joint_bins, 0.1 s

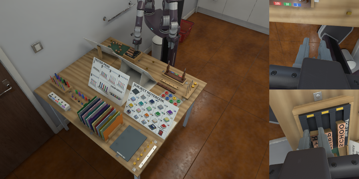R joints -48 36 32 84 -7 20 -62, 361 135 107, 12 7 -99, 88 45 14, 19. L joints 72 -2 19 129 -1 34 -50, 138 431 269, -1 0 -100, 35 -94 -1, 23. Torso joints 794. Base. Camera 1013 1646 1420, -24 -59 -77, -91 41 -3

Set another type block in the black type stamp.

128 128 128 128 128 128 128 36 128 128 128 128 128 128 128 63 128 128 128 128
